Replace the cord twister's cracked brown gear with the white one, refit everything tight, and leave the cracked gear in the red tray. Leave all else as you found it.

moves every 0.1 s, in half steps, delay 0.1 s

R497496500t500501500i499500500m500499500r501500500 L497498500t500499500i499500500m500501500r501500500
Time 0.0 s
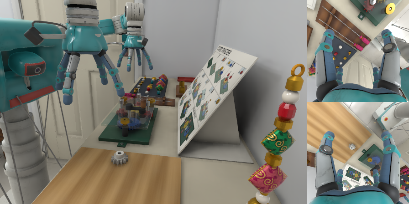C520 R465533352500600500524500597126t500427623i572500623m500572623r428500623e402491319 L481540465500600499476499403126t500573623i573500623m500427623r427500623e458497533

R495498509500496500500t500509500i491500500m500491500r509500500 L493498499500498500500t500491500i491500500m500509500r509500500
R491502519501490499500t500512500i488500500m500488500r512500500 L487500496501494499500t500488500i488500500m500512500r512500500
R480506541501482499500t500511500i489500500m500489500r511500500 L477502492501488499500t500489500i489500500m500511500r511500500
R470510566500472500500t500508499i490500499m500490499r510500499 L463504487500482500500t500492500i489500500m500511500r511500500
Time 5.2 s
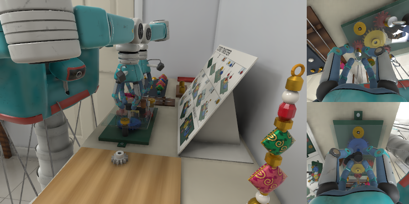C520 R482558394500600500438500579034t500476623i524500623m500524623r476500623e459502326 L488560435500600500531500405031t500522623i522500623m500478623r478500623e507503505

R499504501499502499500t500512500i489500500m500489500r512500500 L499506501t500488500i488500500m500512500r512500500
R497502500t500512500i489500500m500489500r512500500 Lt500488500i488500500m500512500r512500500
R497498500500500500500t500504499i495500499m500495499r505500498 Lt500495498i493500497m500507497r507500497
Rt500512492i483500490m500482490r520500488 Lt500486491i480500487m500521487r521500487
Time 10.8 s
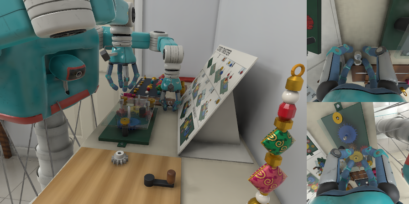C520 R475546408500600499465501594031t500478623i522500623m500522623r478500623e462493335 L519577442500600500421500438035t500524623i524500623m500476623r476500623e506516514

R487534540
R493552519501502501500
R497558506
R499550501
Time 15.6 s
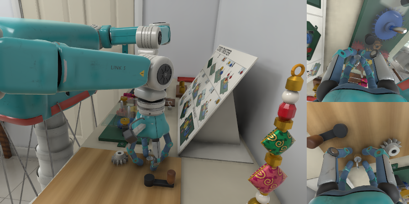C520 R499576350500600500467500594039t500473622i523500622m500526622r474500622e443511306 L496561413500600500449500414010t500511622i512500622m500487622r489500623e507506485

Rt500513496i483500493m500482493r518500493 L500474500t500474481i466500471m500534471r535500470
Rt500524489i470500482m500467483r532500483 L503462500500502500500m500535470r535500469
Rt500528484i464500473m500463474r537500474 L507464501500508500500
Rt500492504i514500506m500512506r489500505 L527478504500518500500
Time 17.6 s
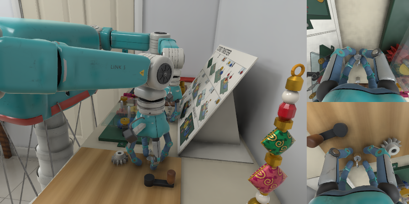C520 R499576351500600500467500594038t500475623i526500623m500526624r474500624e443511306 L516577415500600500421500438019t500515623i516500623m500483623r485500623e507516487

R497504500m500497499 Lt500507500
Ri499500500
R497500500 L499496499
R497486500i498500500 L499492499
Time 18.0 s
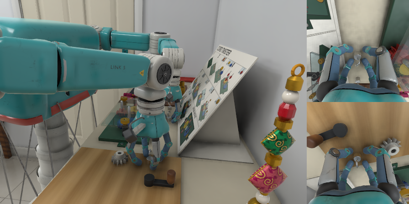C520 R499576351500600500467500594036t500475623i526500623m500524623r475500623e443511306 L516577415500600500421500438034t500524623i524500623m500476623r477500623e507516487

R497468500 L499486499
R497444500500502500500m500501500 L499476501
R497430500500510500500 L499468501
R496438507500536500500e499464501 L499458501
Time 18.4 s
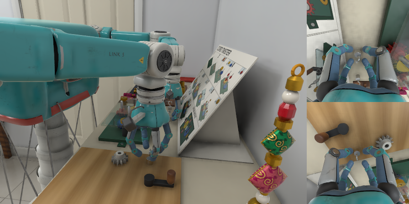C520 R499568350500600500468500595035t500475623i524500623m500524623r475500623e443508305 L516574415500600500421500438035t500524623i524500623m500476623r476500623e507515487

R490454513500564500500e497468503 L497452500500504500500
R486464520500582500500 L497452503501512499500
R482472527501590501500 L496458502501526499500
R480478533501598501500 L492464506500548500500
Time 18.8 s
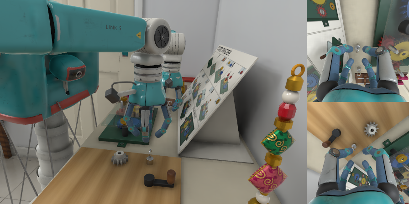C520 R497558354500600500517500598036t500475623i524500623m500525623r476500623e442502306 L516565415500600500418500443035t500524623i524500623m500476623r476500623e507510488

R478482534500604500500 L486466512500568500500
R478484537500608500500e506482508 L478468517500586500500
R475488537501610501500e507476513 L471472522500598500500
R475490537501612501500 L464478526500606500500
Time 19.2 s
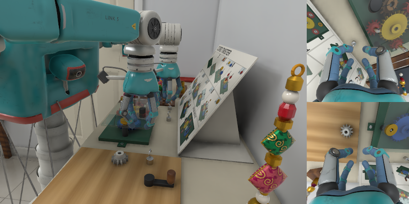C520 R492555361500600500582500558036t500475623i524500623m500525623r476500623e443498307 L512558418501600500400501495035t500524623i524500623m500476623r476500623e507506490

R477492536500614500500 L460484531501612501500
R478490537500614500500 L460488531501610501500
R477492539501614501500 L464494529501606501500
R478496537501612501500 L472502523500598500500
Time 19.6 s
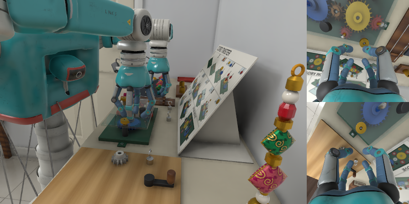C520 R487554369500600500597500477036t500475623i524500623m500525623r476500623e445495310 L504555424500600500428500570035t500524623i524500623m500476623r476500623e508505496

R477498536500608500500e510478518 L479508516500588500500
R477502536500602500500 L486516509500566500500
R477506536500596500500 L492522506500546500500
R481518529501590501500 L494524503501526501500
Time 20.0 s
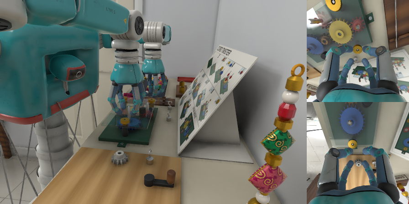C520 R482554377500600500552500415036t500475623i524500623m500525623r476500623e447491314 L500558427501600499479501598035t500524623i524500623m500476623r476500623e508507500

R486526520500578500500 L497520500
R490536513500550500500 L500514500
R496538504500522500500 L500510500
R499530501 L499506501
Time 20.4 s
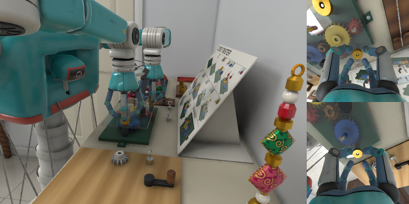C520 R480562381500600500507500400036t500475623i524500623m500525623r476500623e451493317 L500563427500600500486500599035t500524623i524500623m500476623r476500623e508511500

R500518500t500504500i496500500m500496500r505500500 L497502500t500496500i497500500m500503500r505500500
R500506500t500505500i495500500 L497500500t500495500i496500500m500504500
R499502499i495500500m500496500r506500500 L499500499t500495500m500504500r506500500
Rt500505500i495500500m500495500r506500500 Lt500495500i496500500m500504500r506500500
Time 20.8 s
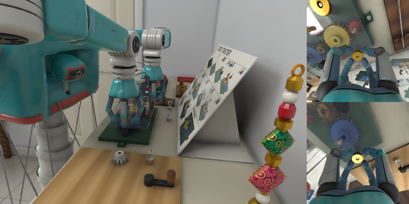C520 R480565381500600500507500400029t500479623i521500623m500522623r479500623e451495317 L500564427500600500486500599028t500520623i522500623m500478623r480500623e508511500

Rt500505500i495500500m500495500r505500500 L499498501t500496500i496500500m500504500
Rt500499500m500495500 Lt500499500i496500500m500504500r501500499
Rt500504498i494500497m500496498r506500497 Lt500499500m500501500r503500499
R497500500500494500500t500510495i486500493m500489494r514500493 L499498499500492500500t500493497i492500496m500509496r511500495
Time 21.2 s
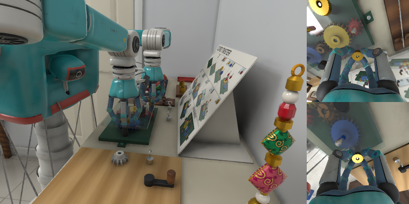C520 R480565381500600500507500400024t500480624i518500624m500518623r482500624e451495317 L500564427500600500486500599023t500518624i519500623m500481623r482500624e508511500

R497500500500462500500t500516492i479500488m500482489r522500487 L500498500500458500500t500488494i486500493m500515492r518500491
R497498500500424500500t500516492i478500487m500481489r523500487e500500500 L499498501499420499500t500488494i485500492m500516492r518500491
R499498499500398500500 L497496500499396499500m500515493
R497498500499386499500m500482490r521500488 L497496500500386500500
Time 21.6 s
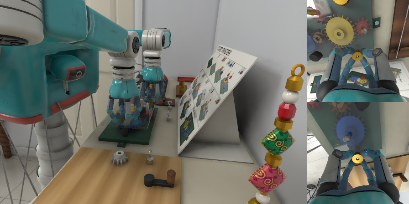C520 R480565381500600500544500410020t500482623i517500623m500516622r484500623e451495317 L500564427500600500448500585021t500516623i518500622m500482622r484500623e508511500

R497498500500382497500 L499496499500382500500
R499498499500382500500 L500496500500382500500
R499498499500380500500e500502500 L500496500499380499500
R497498500499380499500 L500496500499380499500
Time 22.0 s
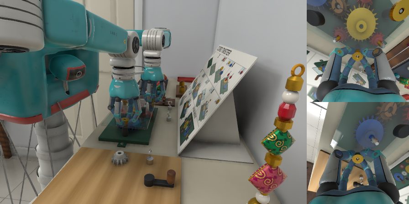C520 R480565381500600500597500477020t500483623i517500623m500516622r484500622e451498316 L500564427500600500401500514020t500517623i518500622m500483622r484500623e508511500

R497498500499382499500 L500496500499382499500t500487493i484500491m500516491r519500490e500492503
R497498497500380500500 L500496500500380500500t500486492i482500490m500518490r521500488
R497498497500380500500 L500496500501380499500t500484492i480500489m500520489r523500487
R497498497499382499500 L500496500501380499500
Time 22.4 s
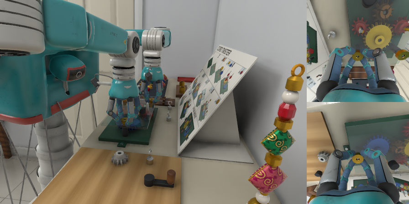C520 R480565381500600501579500562020t500483623i517500623m500516622r484500622e451499316 L500564427500600500427500431020t500516623i517500622m500483622r484500623e508510500

R497498497499380499500e500502500 L500496500499380499500
R497498497499382499500 L501496501499382499500
R497498497499382499500 L500496503500382500500
R497498497500380500500 L500496503501378499500
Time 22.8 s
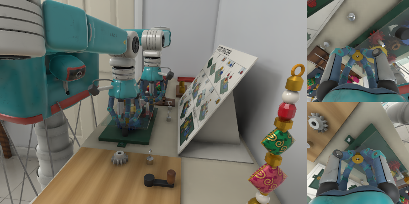C520 R480565381501600501502499600020t500483622i517500622m500516622r484500623e452500316 L500564427500600499508499400020t500516623i517500622m500483622r484500623e508510500

R499498499499382499500 L500496503501380499500
R499498499499382499500e501502499 L500496503500382500500
R500498497499380499500 L500496503500380500500
R500498497499380499500 L499496501501378499500
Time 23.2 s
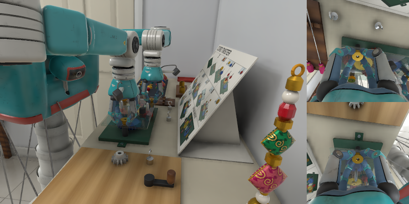C520 R480565381500600500423500564020t500483623i517500622m500516622r483500623e452502315 L500564427500600499582500443020t500516623i517500622m500483622r484500623e508510500

R500498497499380499500 L499496501501380499500
R499498499499380499500e501504501 L499496501500380500500t500487493i483501492m499517491r520501490
R499498499500382500500 L499496501500382500500t500489494i487501494m499514493r517501492e500492500
R500498497500384500500t500511494i484500491m500486493r517500491 L497496503500384500500t500491496i489501495m499512495r514501494
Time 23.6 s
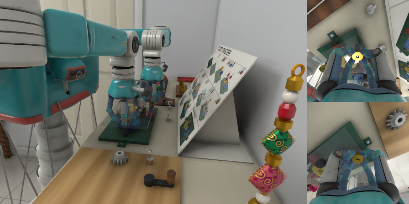C520 R480565381500600500402500480020t500483623i517500622m500516622r483500623e452503315 L500564427500600500595500530020t500516623i517500622m500483622r484500623e508510500

R499498499499390499500t500504498i494500497m500495498r506500497 L499496501500388500500t500497499i496500498m500504498r505500498
R499498499499412499500t500499500i501500500m500501500r499500500 L499498501500408500500t500501500i501500500m500499500r500500499
R500498500500476500500t500498500i502500500m500502500r498500500 L497498500500474500500t500502500i502500500m500498500r498500500
R500498500500546500500t500497500i503500500m500503500r497500500e500496500 L497498500500544500500t500503500i503500500m500497500r497500500
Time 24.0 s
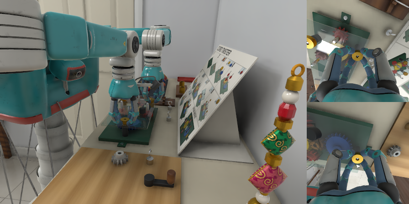C520 R480565381500600500435500424024t500481623i518500623m500518622r481500623e452505315 L500564427500600500556500583024t500518623i519500623m500481623r482500624e508508500

R500498500500592500500t500497500i504500500m500504500r497500500 L499498501500590500500t500504500i504500500m500496500r496500500
R499498499500612500500t500497500m500504500r497500500 L499496501500612500500t500505499i505500500m500496500r494500499
R497498500500616500500m500502500r497500500e499494499 L497496500500618500500i503500500
R499498501500618500500 L497498500501618501500t500503500r497500500
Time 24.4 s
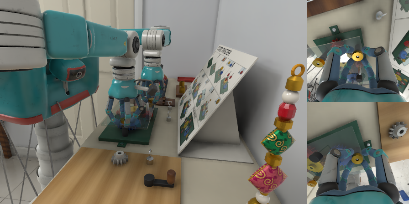C520 R480565381500600500402500479030t500478623i521500623m500521622r479500623e452504315 L500564427500600500595500532032t500522623i523500623m500477623r478500623e508509500

R499498501500620500500 L499498501501618501500
R499498501500620500500e500490500 L500498500500620500500
R499498501500620500500r501500500 L499496499500620500500
R499498501500618500500r501500500 L497496500500620500500
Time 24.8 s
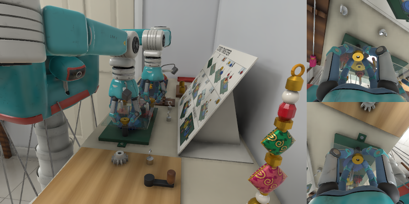C520 R480565381500600500423500564031t500477623i522500623m500521622r477500623e452502315 L500564427500600500584500446035t500524623i524500623m500476623r476500623e508510500

R497498500501618501500i501500500m500501500r499500500 L499498501500618500500
R499498499501618501500e499490501 L499498501500618500500
R500498500500620500500 L499498501500620500500
R499496501500620500500 L499498501500620500500
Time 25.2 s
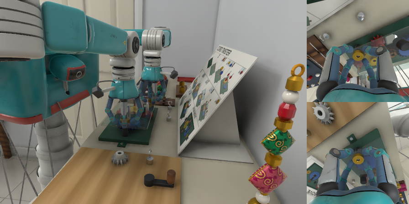C520 R480565381500600500500500600031t500477623i522500622m500522622r477500623e451501315 L500564427500600500511500401035t500525623i524500623m500476623r476500623e508510500

R499498501500620500500i501500500 L500498500500620500500
R497498500500620500500t500499500m500501500 L499496499500618500500e500494500
R497498500501618501500m500501501 L497496500500618500500
R497498500501618501500e499488501 L499496501500620500500
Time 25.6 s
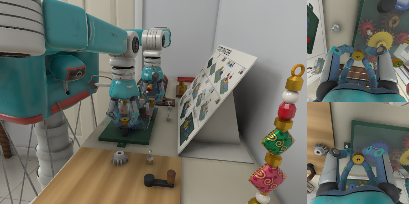C520 R480565381500600500579500562032t500477623i523500622m500523622r477500623e452500316 L500564427500600500429500429035t500525623i524500623m500476623r476500623e508510500

R499498501501618501500 L499498501501618501500
R499498501500620500500 L499498501501620501500
R499498499500620500500m500501500 L499498499500620500500
R499498499500620500500t500503501i497500501m500497501r503500501 L499498499500618500500t500496500i497500501m500503501r505500500
